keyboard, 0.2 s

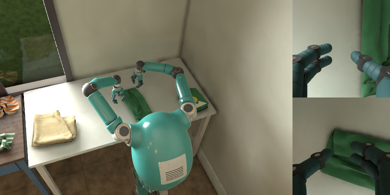R -31 1518 1450, -13 99 9, 73 16 -66, 29, tips 0 -24 145, 12 23 147, -12 23 147. L -159 1510 1258, 5 100 1, 95 -5 31, 30, tips 0 24 145, 12 -23 147, -12 -23 147. Base. Camera 1608, 3 76 65, 100 -4 0

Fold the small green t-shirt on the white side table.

R> k1 e2 L> a7 w11 q8
